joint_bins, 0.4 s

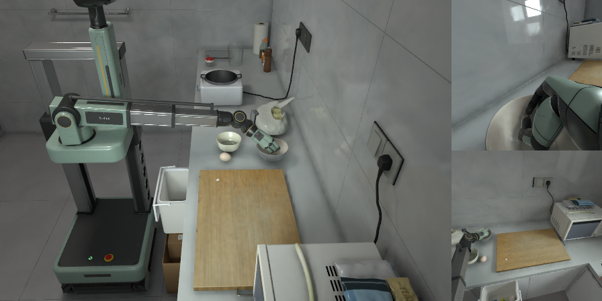R joints -94 84 174 174 128 40 -69, 70 928 55, -11 66 -74, 91 36 19, 0, tips 17 34 106, 19 55 108, 6 43 70, -10 41 62. Torso joints 569. Camera 1381 634 1003, -81 3 -59, 3 100 1

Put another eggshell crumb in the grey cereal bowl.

128 127 131 131 133 133 120 0 128 128 128 128 128 128 128 128 128 128 128 128 128
